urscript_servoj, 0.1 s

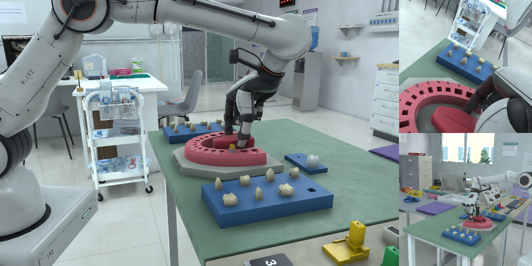R joints -12 33 72 -3 113 -138, 569 225 58, -16 -8 -98, -39 92 -2, 32, tips 21 29 176, 21 100 178, 9 64 89, -15 61 79, -31 59 72. Torso joints 355. Base. Camera 571 -543 301, -12 95 -28, 99 12 -2
servoj([-0.2080, 0.5759, 1.2507, -0.0605, 1.9672, -2.4128])
rq_move(195)
set_thumb([0.021, 0.029, 0.176])
set_index([0.021, 0.100, 0.178])
set_middle([0.009, 0.064, 0.089])
set_ring([-0.015, 0.061, 0.079])
set_little([-0.031, 0.059, 0.072])
set_torso([0.355])
set_base([0.000, 0.000, 0.0000])

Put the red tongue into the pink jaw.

servoj([-0.2126, 0.5762, 1.2592, -0.0609, 1.9473, -2.4025])
rq_move(224)
set_thumb([0.023, 0.047, 0.173])
set_index([0.024, 0.082, 0.174])
set_little([-0.030, 0.059, 0.072])
